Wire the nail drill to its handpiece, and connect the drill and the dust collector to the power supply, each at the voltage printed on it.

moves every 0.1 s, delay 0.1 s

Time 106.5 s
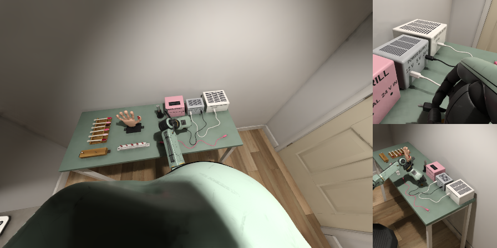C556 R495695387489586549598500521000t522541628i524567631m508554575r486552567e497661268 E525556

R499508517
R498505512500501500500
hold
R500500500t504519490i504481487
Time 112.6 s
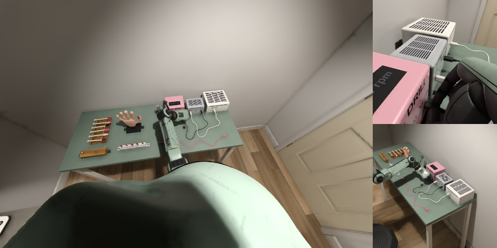C556 R492699405494587550599500513001t524541629i524567631m508554575r486552567e492654287 E525556

R500500500t501504498i501496498m500499501r500500501
R500500501t499500500i500501500r500500501
Rt500499500
Rt500499500i500501500
Rt500499500i500501500
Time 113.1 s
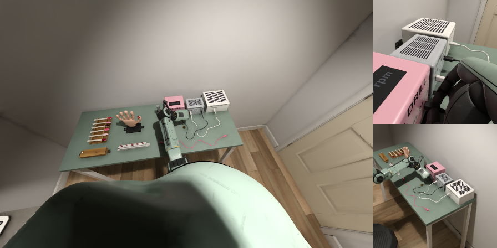C556 R492699406494587550599500513003t523540629i524569631m508554575r486552567e492654287 E525556

Rt500497500i499503500
Rt500492501i499509499m500499504r500498503
R500499500t499493500m500498508r500497507
R500496499t499498500m500498509r500497508
R500491498t499502499i500501500m500500507r500499507
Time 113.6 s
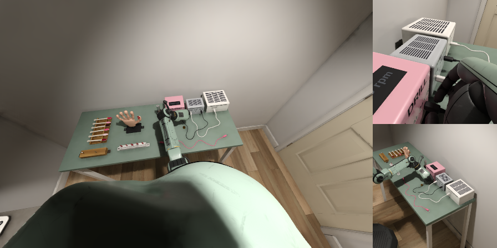C556 R492699406494587550599500513013t523533629i523577630m508552580r487550571e491653287 E525556

R501488494t500502500m500501506r500500505
R502485490t500501500
R502484488r500500502
R502483488
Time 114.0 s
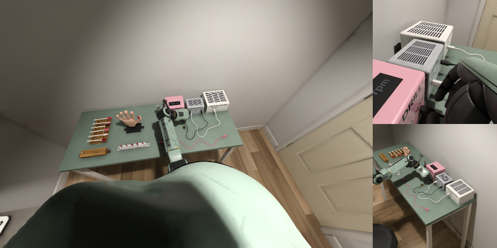C556 R493694403494587550599500513012t522535629i523578630m508552589r487549578e492655285 E525556

R501486489
R501489492
R501494496
hold
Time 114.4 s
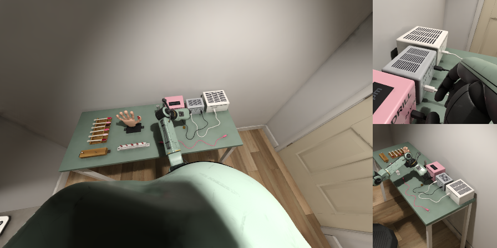C556 R493687398493586550599500513011t522535629i523578630m508552589r487549579e493656281 E525556

hold
R498494497500498500500t500498500i500502500
R496488492500495500500
R494488487500491500500t500498500
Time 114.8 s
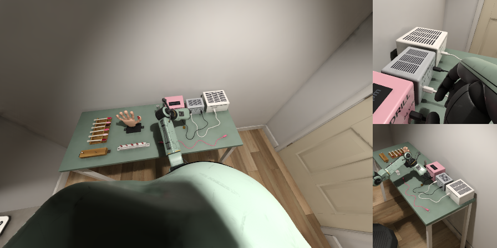C556 R493686397493587549599500514012t522535629i523578630m508552589r487549579e493657281 E525556

R492492483500488500500
R490496479500485500500
R489499477500483500500
R489501476500483501500
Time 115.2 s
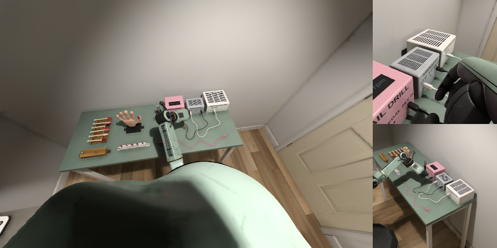C556 R489682390485587547595500532014t522533629i523580630m508552589r487549579e496660271 E525556

R488503476500482501500
R488504477500482500500
R489505478500482500500
R489505478500482501500
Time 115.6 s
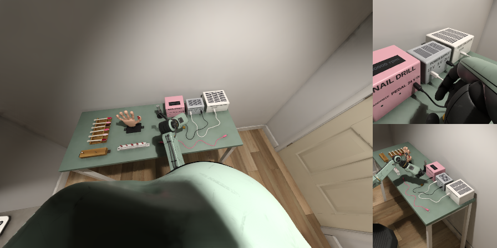C556 R483683379472587541583500556015t522533629i523580630m508552589r487549579e500663258 E525556

R489506478500482501500
R489507478500482501500
R488508478500482500500
R487508478500482500500
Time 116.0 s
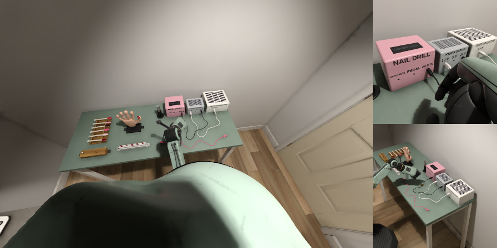C556 R478686369462587532564500577015t522533629i523580630m508552589r487549579e504665246 E525556

R487509478500482501500
R487511477500483501500
R487513477500484501500
R487513480500485501500
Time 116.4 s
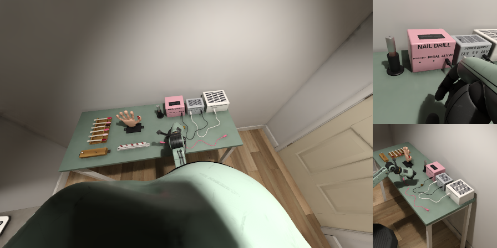C556 R471690358455587520541500591015t522533629i523580630m508552589r487549579e507664236 E525556

R487514483500486500500
R488515485500488500500
R490515488499491501500
R492515492499494501500
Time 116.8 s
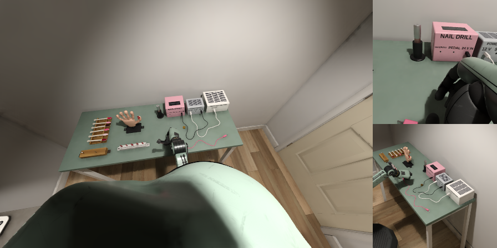C556 R465696350452587511521500598015t522533629i523580630m508552589r487549579e508664230 E525556

R493514495500497500500
R496508498
hold
hold
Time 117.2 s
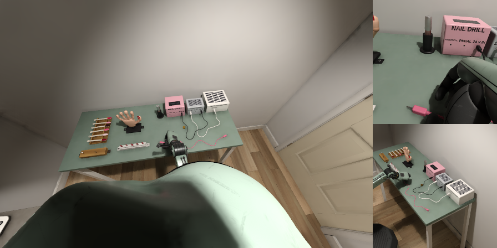C556 R462701347451587507515500599015t522533629i523580630m508552589r487549579e508664229 E525556

R495502501500499500500
R490504502
R489507503500498500500
R490510503
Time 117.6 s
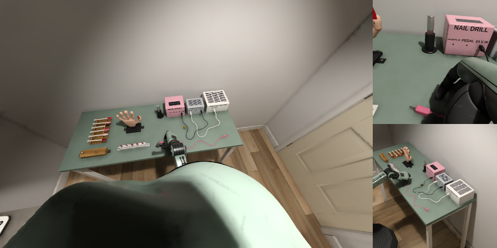C556 R460702348451587507514500599015t522533629i523580630m508552589r487549579e508664230 E525556

R493511502500499500500
R497510501
R499509500
R500507500
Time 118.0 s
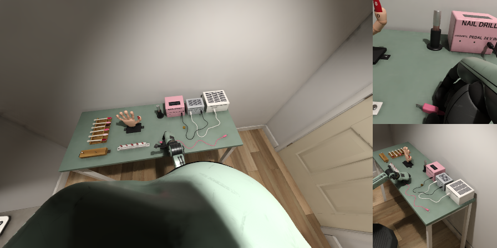C556 R457707349451587506512500599015t522533629i523580630m508552589r487549579e508664232 E525556

R500504500
hold
hold
Rt499503500i500497500
Rt499505500i500495500
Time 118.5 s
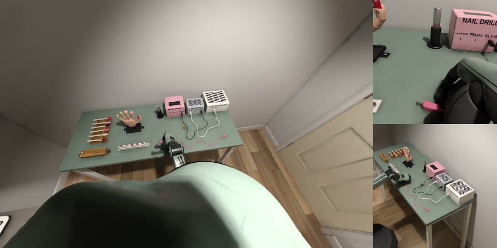C556 R457708349450587506512500599015t523533628i523580630m508552589r487549579e508664232 E525556

hold
Ri500495500
Ri500495500
hold
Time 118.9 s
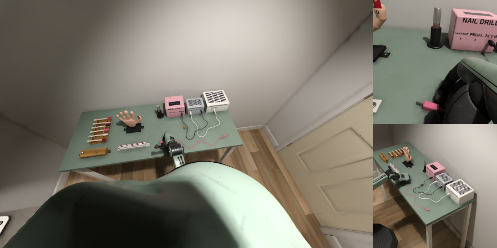C556 R457708349450587506512500599007t523537628i524574630m508552589r487549579e508664232 E525556

Rt499502500i500495500
Rt499503500i500495500
Ri500495500
Rt499499501i500500499
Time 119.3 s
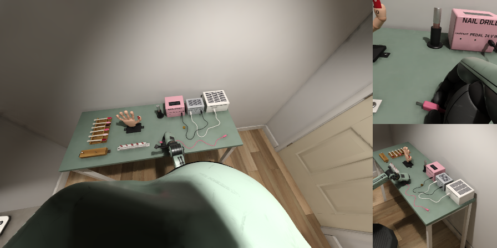C556 R457708349451587506512500599003t523539628i524568631m508552589r487549579e508664232 E525556

Rt500507497i501494496m500500499r500500499
Rt501515493i503486492m500500496r500500496
Rt502520490i504482489
Rm500500496r500500496
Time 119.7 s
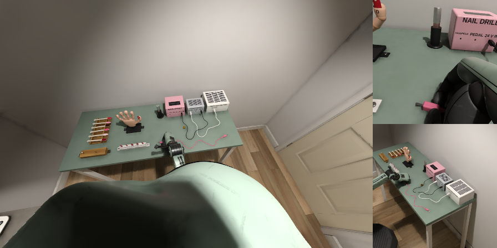C556 R457709349451587506512500599000t523540627i525567630m508553587r487549578e508664232 E525556

Rt502521490i503480488m500500496r500500497
Rm500500496r500500497
Ri504480487m500500496r500501497
Rm500500496r500501497
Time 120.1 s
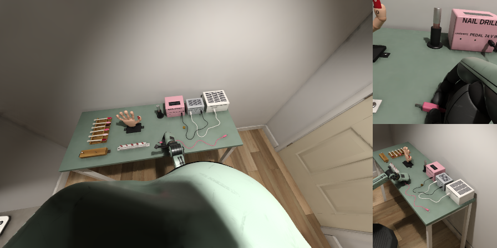C556 R457708349451587506512500599000t523541628i525567631m508553582r487549573e508664232 E525556

hold
R500500499m500501497r500501497
R500497499
R500493500t503519490i504481488m500501498r500501498
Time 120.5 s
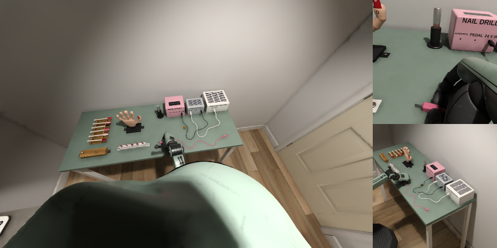C556 R457708349451587506512500599000t522541628i525567631m508553578r486550570e508664232 E525556

R500489500t502515493i502485491m500501498r500501498
R501486501500501501500t502511495i502489493m500501498r500501498
R502483503499503501500t502509496i501490494
R503483506498506501500
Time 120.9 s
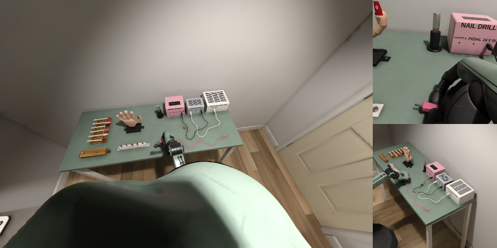C556 R457704349450586507513500599000t522541628i527567631m508555575r486552567e508664232 E525556

R504485509498511502500m500500501r500500501
R506488511497514503500t502512495i503488493
R507490513496516503500t502514493i503486491m500499501
R508493514496517503500t502516492i502485490
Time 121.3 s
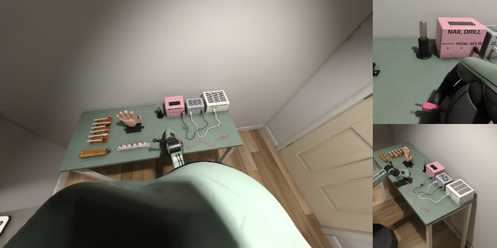C556 R459697353449585511528504596001t523541628i526567631m508555575r486552567e508664234 E525556

R507495514497518503500t502517491i501483488
R507497513496518503500t503519490i503481487
R507497513496517503500t504520489i504480486
R506499513496517503500
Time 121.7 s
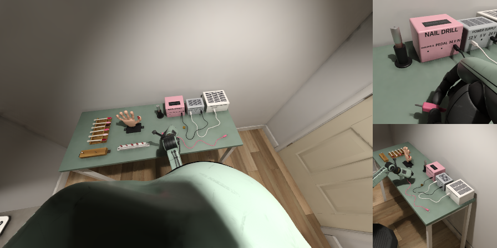C556 R463695359448583520552512584000t522541628i525567631m508554576r486552567e506665240 E525556

R506499514497518503500
R506500514497518503500
R506500514496518503500
R506500515496518503500
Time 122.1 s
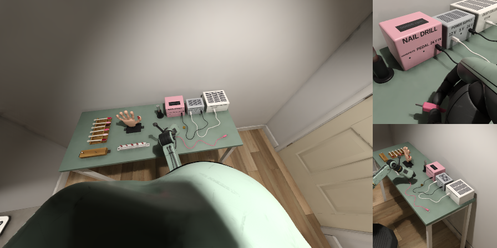C556 R466694366451582530572519566000t522541628i524567631m508554576r486552567e504665247 E525556

R506501516496517503500
R506502518496517503500
R506502519496517503500
R505503520497516503500
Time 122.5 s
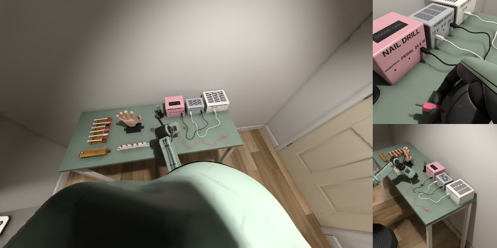C556 R468695373455581538586527543000t522541628i524567631m508554576r486552567e499663257 E525556

R504504520497514503500
R504504520497512502500
R503505520498511501500
R501506518498508501500t504519490i504481487
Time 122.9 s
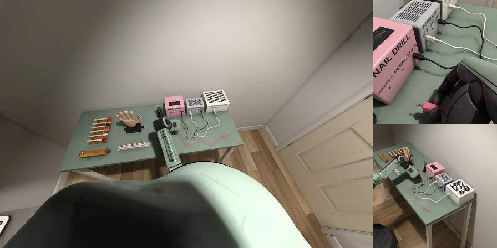C556 R471696382461581543592533522000t522541628i524567631m508554576r486552567e495661269 E525556

R499505517499504501500
R499504512500502500500t505521489i505480486
R500502505500501500500
R500500500t504519490i504481487
